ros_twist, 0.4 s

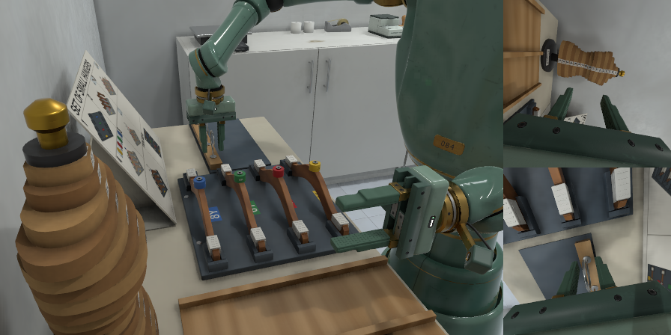R 410 -447 53, 0 0 -100, 94 -34 0, 30. L 540 78 189, 93 -36 0, 0 0 100, 52. Base. Camera 869 322 487, -53 -70 -49, -80 60 0

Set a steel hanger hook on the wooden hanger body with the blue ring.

right_twist: {linear: {x: 0.001, y: 0.000, z: 0.001}, angular: {x: 0.00, y: 0.00, z: 0.00}}
right_gripper: {position: 0.000}
left_twist: {linear: {x: 0.000, y: 0.000, z: 0.000}, angular: {x: 0.00, y: 0.00, z: 0.00}}
left_gripper: {position: 0.052}
cmd_vel: {linear: {x: 0.000, y: 0.000}, angular: {z: 0.000}}
